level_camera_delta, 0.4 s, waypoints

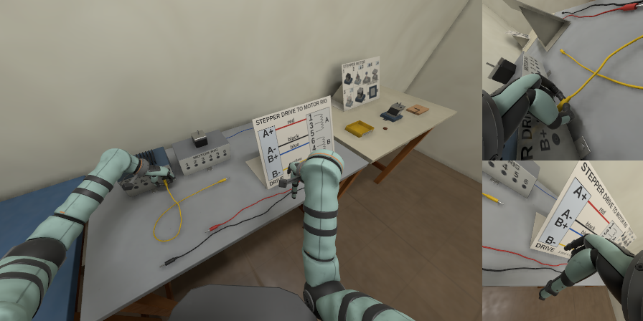R 167 451 338, 0 100 0, 4 0 100, 61, tips 13 -11 103, 13 89 104, 5 37 63. L -307 559 414, 0 100 0, -87 0 -49, 2, tips 16 -28 91, 16 -47 91, 5 -38 53. Base. Camera 598, 0 71 70, 100 0 0

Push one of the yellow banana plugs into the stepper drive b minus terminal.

R500500500500500500499t500500500i500500500m500500500 L498499504500500500498t501491496i501508495m500500501
